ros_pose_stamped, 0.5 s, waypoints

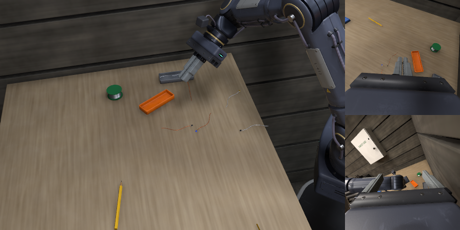R 465 -68 351, 58 81 -7, 73 -55 -41, 110. L 544 218 128, 33 70 -63, 90 -43 -1, 4. Camera 3 1052 903, 43 -60 -68, -84 -54 -5
right_pose: {position: {x: 0.4653, y: -0.0683, z: 0.3508}, orientation: {x: -0.706, y: -0.191, z: -0.527, w: 0.432}}
right_gripper: {position: 0.1100}
left_pose: {position: {x: 0.5442, y: 0.2184, z: 0.1278}, orientation: {x: -0.766, y: -0.480, z: -0.360, w: 0.230}}
left_gripper: {position: 0.0036}

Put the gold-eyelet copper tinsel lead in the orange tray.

right_pose: {position: {x: 0.4655, y: -0.0684, z: 0.3508}, orientation: {x: -0.706, y: -0.192, z: -0.527, w: 0.432}}
left_pose: {position: {x: 0.6404, y: 0.1987, z: 0.1165}, orientation: {x: -0.760, y: -0.471, z: -0.379, w: 0.236}}
left_gripper: {position: 0.0000}
